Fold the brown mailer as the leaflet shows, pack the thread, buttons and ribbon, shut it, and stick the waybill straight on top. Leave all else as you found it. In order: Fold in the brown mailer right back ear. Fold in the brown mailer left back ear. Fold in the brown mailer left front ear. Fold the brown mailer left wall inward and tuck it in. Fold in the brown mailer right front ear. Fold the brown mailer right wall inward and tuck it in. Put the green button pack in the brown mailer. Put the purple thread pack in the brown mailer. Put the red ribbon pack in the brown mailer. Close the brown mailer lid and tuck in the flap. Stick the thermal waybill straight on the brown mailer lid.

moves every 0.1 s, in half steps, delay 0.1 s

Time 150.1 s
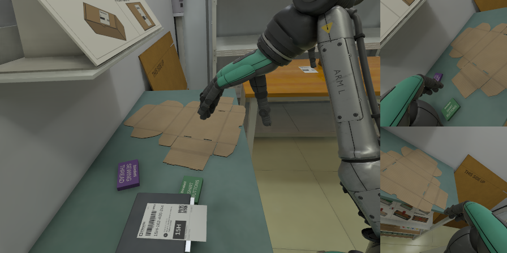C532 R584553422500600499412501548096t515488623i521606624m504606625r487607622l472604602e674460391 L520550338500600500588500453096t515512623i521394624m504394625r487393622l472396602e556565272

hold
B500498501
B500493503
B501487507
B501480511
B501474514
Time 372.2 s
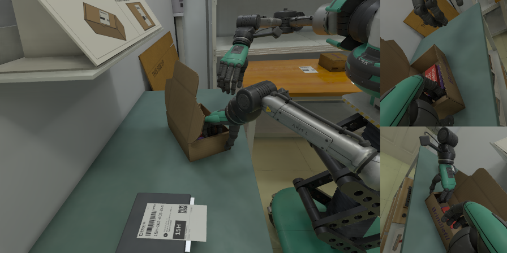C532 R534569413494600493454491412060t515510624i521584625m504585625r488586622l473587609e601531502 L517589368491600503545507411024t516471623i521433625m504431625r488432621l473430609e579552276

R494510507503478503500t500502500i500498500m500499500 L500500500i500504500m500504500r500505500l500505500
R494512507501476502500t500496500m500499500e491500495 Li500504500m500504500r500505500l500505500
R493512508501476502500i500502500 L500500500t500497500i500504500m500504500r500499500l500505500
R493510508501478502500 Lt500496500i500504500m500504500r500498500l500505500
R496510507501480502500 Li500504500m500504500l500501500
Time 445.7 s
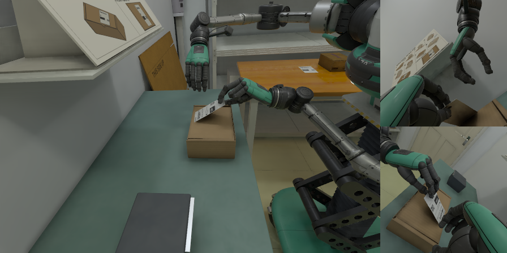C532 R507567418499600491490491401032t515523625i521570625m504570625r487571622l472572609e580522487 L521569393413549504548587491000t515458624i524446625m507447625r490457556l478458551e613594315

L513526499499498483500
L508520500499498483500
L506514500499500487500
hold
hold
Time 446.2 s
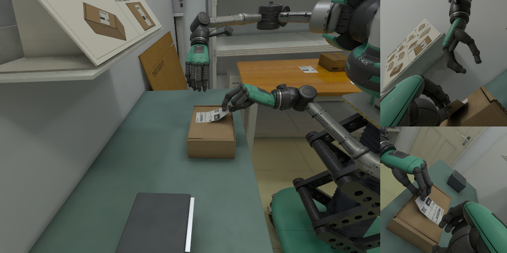C532 R507567418499600491490491401032t515523625i521570625m504570625r487571622l472572609e580522487 L523575393419559503558581491000t515458624i524446625m507447625r490457556l478458551e615595317

hold
hold
hold
L500498500
hold
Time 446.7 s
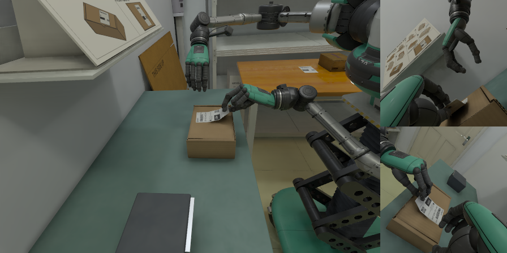C532 R507567418498600491490491401032t515523625i521570625m504570625r487571622l472572609e580522487 L523574393419559503558581491000t515458624i524446625m507447625r490457556l478458551e615595317

hold
R498506485502500501500t500504500i500498500m500497500r500496500l500497500 L498498499
R495514465504500499500t500506500i500495500m500495500r500494500l500495500 L494498498500502500500
R491522443507500498500t500506500m500495500r500494500l500495500 L493500496
R490528426506500500500t500505500i500495500m500495500r500495500l500495500 L495500496500502500500
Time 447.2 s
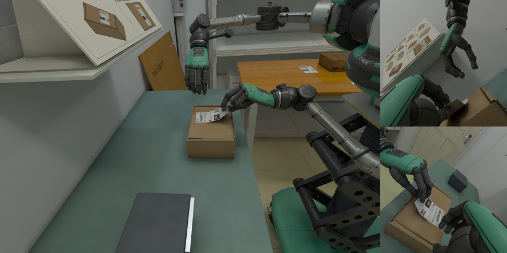C532 R506570412499600494490494401022t515528625i521566625m504565625r487565622l472568609e576523483 L522574392419559504558581490000t515458624i524446625m507447625r490457556l478458551e615595316

R490532420506500500500t500502499i500499500m500499500e466500453
R491532424508500500500t500509497i500495499m500497499e465498448 L500500500500502500500
R492530441506500500500t500502500i500499500m500499500e475504457 L500500500
R494532463t500508498i500496499m500497499e484510470
R499526483t501513496i499493498m500496499
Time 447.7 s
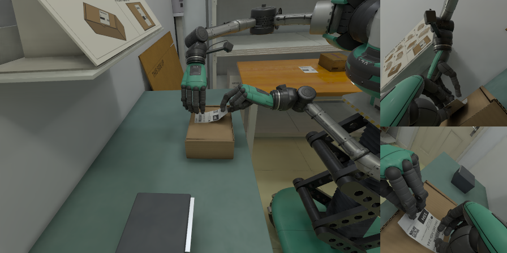C532 R503579395500600500490500400012t515535623i521562625m504562625r487562622l472565609e568524471 L522574392419559505558581489000t515458624i524446625m507447625r490457556l478458551e614594315

R500518494t500496501i500500501m500501500
R502510501m500502501
R500502500502500501500
R499502502502500501500t499494502i500504501
R499504502t499495501i500504500
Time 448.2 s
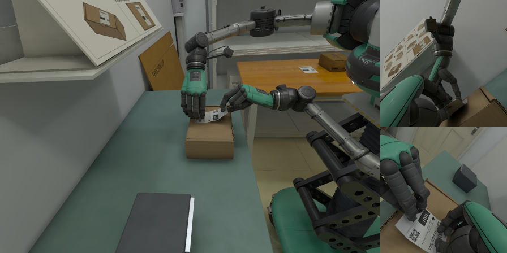C532 R503581394499600500490500400011t516535624i521559625m504562625r487562622l472565609e568525470 L522574392419559505558581489000t515458624i524446625m507447625r490457556l478458551e615594315

Rt499494501i500505501
R501510502
R501514502t499494501
R501516502 Lt502490497i499504499m499507496
R501518502
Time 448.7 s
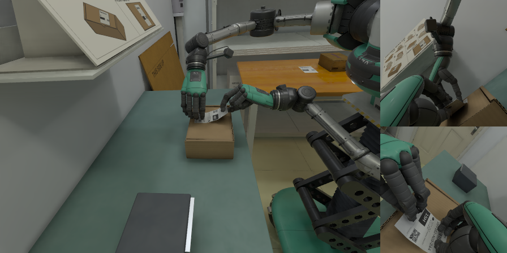C532 R503581393499600500490500400014t515533624i521562625m504562625r487562622l472565609e568525470 L522574392419559505558581489000t515458625i524446625m507448625r490457556l478458551e615594315

R501520502t499494502
hold
hold
Rt499493502 L498498501t501495498i499502499m499504498
R499522504 Lt499500500i500501500m500500501
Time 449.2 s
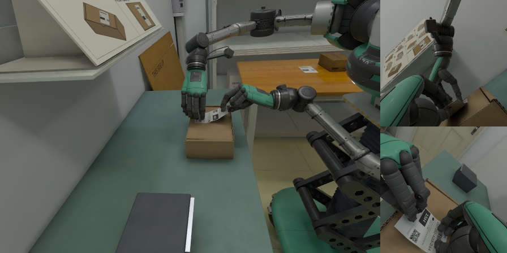C532 R504581393499600500490500401014t515533624i521562626m504562625r487562622l472565609e568525470 L522574392419559505558581489000t516458625i524446625m507448625r490457556l478458551e614594316

L496496501t500501500i500499500m500499500
Rt499492502 L494496500t500501500i500498500m500498500
Ri501501500 L494494500t500502500i500497500m500497499
L493494502t500503500i500496500m500497500
L493496502t500511499i500492500m500492500r500502504l500501503
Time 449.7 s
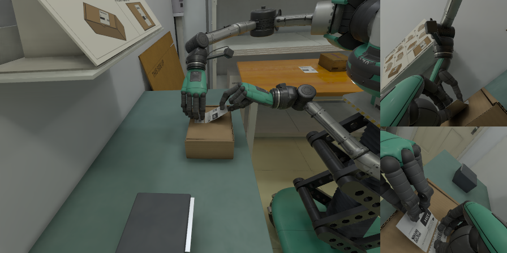C532 R503581393499600500490500401015t515533625i522564626m504562625r487562622l472565609e568525470 L521573392419559505558581489003t515461625i524443625m507444625r490457556l478458551e614594316

Ri499499500 L493496502t500516499i500488500m500488500
Rt498491501 L494494500t500516498i500492500r500502507l501502506
L494494500t499511498r500500504l500501503
Ri500499500 L492492500503498503500t499506499r500500504l500500503
L490488499506496508500l500500502
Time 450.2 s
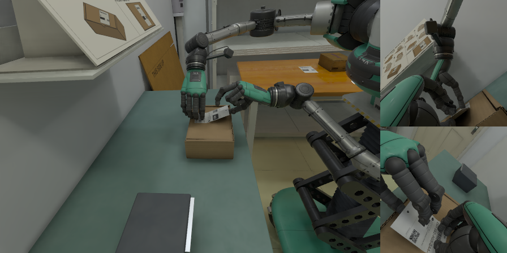C532 R503581393499600500490500400015t516532624i521562626m504562625r487562622l472565609e568525470 L520571393419558505557581490032t516479623i524433625m507433625r490459563l478460557e612594317

L485490500509496513500t499500500r500500502
Rt497492502 L479492500510496517500t498498500
L481496501507496519500t498497501r500501501l501500501
Ri500500499 L485500500504498516500t499496501r500501501
Rt497491501 Lt499496501l500501501
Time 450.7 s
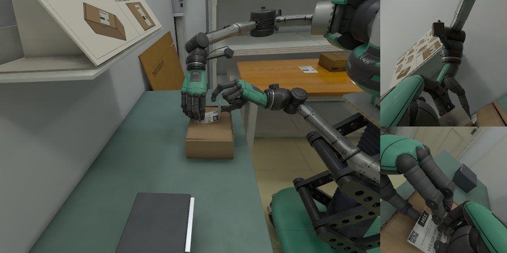C532 R503581393499600500490500401015t515532624i521562625m504562625r487562622l472565609e568525470 L516569393411545506545589498030t515478624i524433625m507432625r490460565l479460559e611594317

L494500500499500502500l500501501
Ri500500501 Lt499497500
Rt499495501i500502500 Lt499498500
Rt500505499i500498499m500498499 L498502499
Rt501513497i500495498m500496499
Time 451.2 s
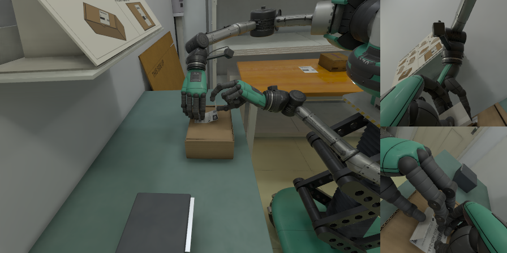C532 R503581393499600500490500401014t515532624i521562625m504562625r487562622l472565609e568525470 L516568393411544506544590498026t515473624i524433625m507432625r490460566l479461560e611594317

Rt502518494i500492497m500495498 L496504501
Rt501516494i500493498
Rt501510497i500497500 L496502499
R502516501t500501500i500501501m500502502
R501518502t500499501i500503502m500504502
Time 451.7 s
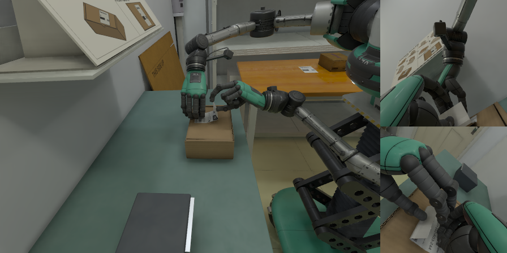C532 R503582394499600500490500401000t516544620i521554622m504555622r487562622l472565609e568525470 L515569393411544506544590498026t515473624i524433625m507432625r490460566l479461560e611594317

R501520502t500496502i500504502m500504502 L498502499
Rt500493503i500505503m500505503 L501502498
Rt500492503i500506503 L507502498499500498500
R501522502t500491503 L515500498500500494500t499500500
Rt500491503i500507502m500505502 L523498498500500492500
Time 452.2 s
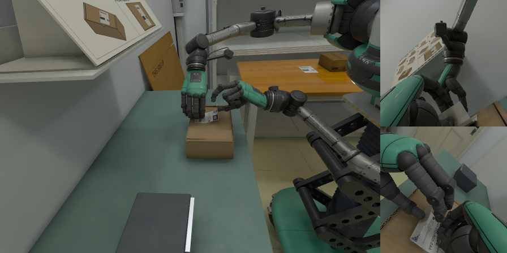C532 R503582394499600499490499401000t516543621i521554623m504557623r487562622l472565609e568526471 L518569392411546506546589498026t515473624i524433625m507432625r490460566l479461560e612594317

L527496500498500491500t500501500
Rt500491503 L527496500498500491500
Rt500490503 L523498498500500492500
L517498499500500494500t501500500
L511500499499500496500
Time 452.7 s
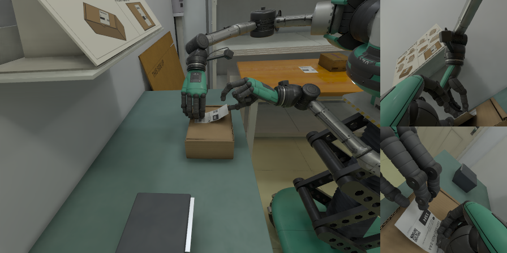C532 R503582394499600500490499401000t516543621i521555623m504557623r487562622l472565609e568526470 L525568392415552506552585497026t515474624i524433625m507432625r490460566l479461560e617595317

hold
hold
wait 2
Ri500507502
L496500501
hold
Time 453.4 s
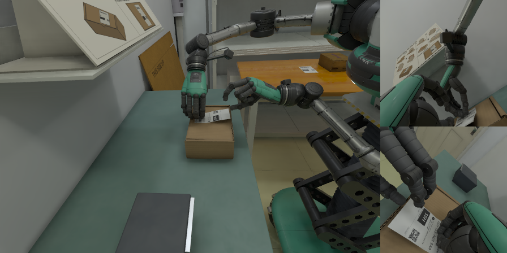C532 R503582394499600500490499401000t516543621i520556623m504557623r487562622l472565609e568526470 L526568392415553506553585497026t515474624i524433625m507432625r490460566l479461560e617595317

hold
hold
R501520502t500491503i500505502 L498496485
R501516502 L497488466501500498500
R501504502502500499500 L491484445
R501492502 L487482430
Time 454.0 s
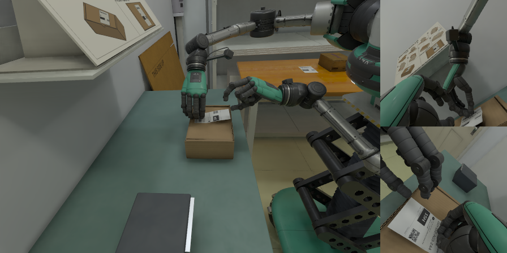C532 R504582394499600500490500401003t516540622i520557623m504559624r487562622l472565609e568525471 L525566385416553506553585497026t515474624i524433625m507432625r490460566l479461560e618594312

R504484501502500499500 L479482421
R508478500 L473484419
R513482499501500498500t500497501i501502501m500501501 L470488418
R513490499 L468492422
L478496452
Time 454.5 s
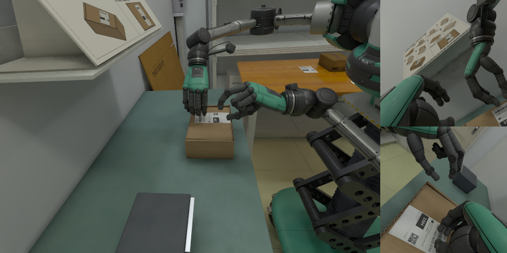C532 R506578394500600501490501401015t515532624i521562625m504562626r487562622l472565609e569523472 L517562363416553506553584497026t515474624i524433625m507432625r490460566l479461560e618588294

R502500501
hold
L500498500500500500500
R502494499 L491500474
R505490497498502501500 L477500443
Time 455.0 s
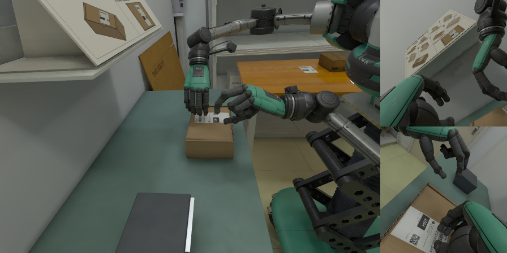C532 R506577394500600501490501401015t515532625i521562625m504562626r487562622l472565609e569523472 L516562360416553506553585497026t515474624i524433625m507432625r490460566l479461560e618586290

R505490497 L467500426499500502500
L466500423
L471500435
L477498452e506478473
L487500471e506490487
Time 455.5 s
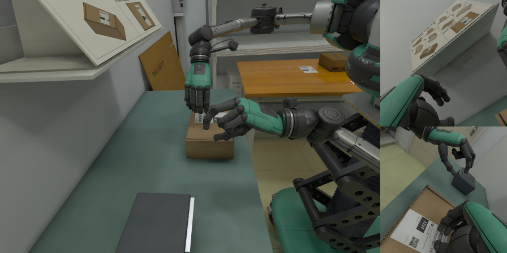C532 R507576393500600500489500401015t515532625i521562625m504562626r487562622l472565609e569523473 L507562342415553506553585496026t515474624i524433625m507432625r490460566l479461560e619577277

Le503496497
hold
L500498500
hold
R506502500 L500500500
R517504499
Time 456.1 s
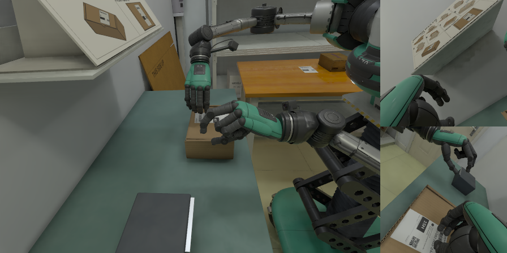C532 R507576393500600500489500401015t515532625i521562625m504562626r487562622l472565609e570523473 L507561341415553506553585496026t515474624i524433625m507432625r490460566l479461560e620577277

R523510498
R521516500
R513520499
R504518499
R500510500
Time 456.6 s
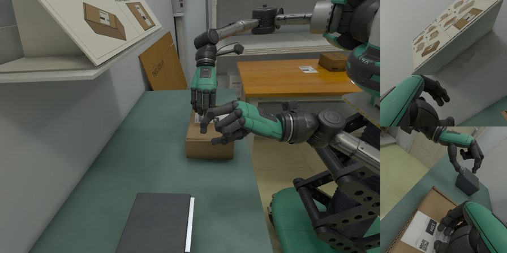C532 R511580393500600500489500401015t515532625i521562625m504562626r487562622l472565609e571524476 L507562341415553506553585496026t515474624i524433625m507432625r490460566l479461560e620577277

hold
hold
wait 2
R500502500
R500506500
R500510500
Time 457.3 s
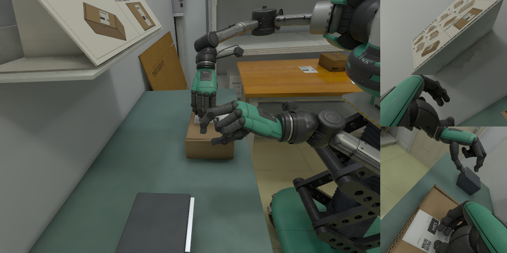C532 R511581393500600500489500401015t515532625i521562625m504562626r487562622l472565609e571525476 L507562341415553506553585496026t515474624i524433625m507432625r490460566l479461560e620577277

R500510500
R500512500t499500500
R500514500
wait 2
R500504500
hold
